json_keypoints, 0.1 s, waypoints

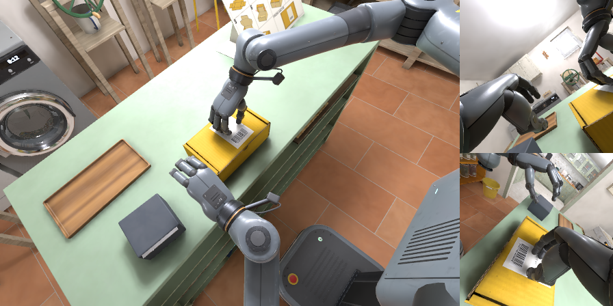R 585 -22 94, -1 -1 -100, 9 100 -1, 29, tips 17 24 123, 26 70 125, 6 70 125, -15 70 121. L 532 172 147, 76 -1 -65, -65 1 -76, 46, tips 17 -16 124, 26 -78 125, 6 -78 124, -15 -78 121. Base. Camera 289 252 646, 38 -31 -87, -74 -67 -8
{"right": {"points": [586.2, -21.2, 213.9, 582.6, -46.8, 94.1, 587.3, 2.3, 93.6], "thumb": [17.1, 23.9, 123.2], "index": [25.6, 69.6, 124.6], "middle": [5.6, 69.9, 124.5], "ring": [-14.7, 70.5, 120.6]}, "left": {"points": [441.3, 173.6, 224.9, 510.8, 172.3, 121.7, 553.7, 171.5, 171.5], "thumb": [16.8, -15.6, 123.9], "index": [26.3, -77.6, 124.7], "middle": [5.6, -78.1, 124.3], "ring": [-15.3, -77.7, 121.0]}, "base": [0.0, 0.0, 0.000]}

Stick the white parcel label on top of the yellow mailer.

{"right": {"points": [558.1, -19.5, 218.9, 554.3, -45.6, 99.2, 559.0, 4.2, 98.6], "thumb": [17.3, 24.0, 123.4], "index": [25.5, 70.8, 124.6], "middle": [5.6, 70.9, 124.9], "ring": [-15.0, 70.4, 120.6]}, "left": {"points": [439.2, 174.1, 223.4, 509.6, 172.8, 120.6, 552.8, 171.9, 172.2], "thumb": [16.4, -14.6, 123.4], "index": [26.8, -78.5, 124.9], "middle": [5.6, -78.1, 124.2], "ring": [-15.7, -77.9, 121.1]}}
